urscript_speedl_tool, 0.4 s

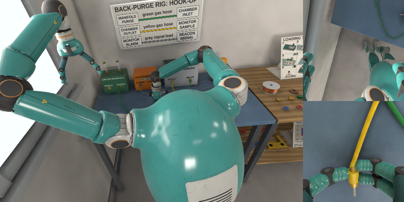R -42 711 828, -8 100 -1, 24 1 -97, 8, tips 0 -14 128, 12 9 129, -12 12 130. L -323 297 589, 0 100 0, 96 0 29, 126, tips 0 75 145, 12 -74 147, -12 -74 147. Base. Camera 723, -6 62 78, 99 10 0

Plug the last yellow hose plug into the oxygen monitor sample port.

speedl(in_tool([-0.009, 0.000, -0.097, 0.00, 0.00, 0.00]), a=5) # right
rq_move(255) # right
set_thumb([0.000, 0.000, 0.000]) # right
set_index([0.000, 0.000, 0.000]) # right
set_middle([0.000, 0.000, 0.000]) # right
speedl(in_tool([0.000, 0.000, 0.000, 0.00, 0.00, 0.00]), a=5) # left
rq_move(0) # left
set_thumb([0.000, 0.000, 0.000]) # left
set_index([0.000, 0.000, 0.000]) # left
set_middle([0.000, 0.000, 0.000]) # left
set_base([0.000, 0.000, 0.000])
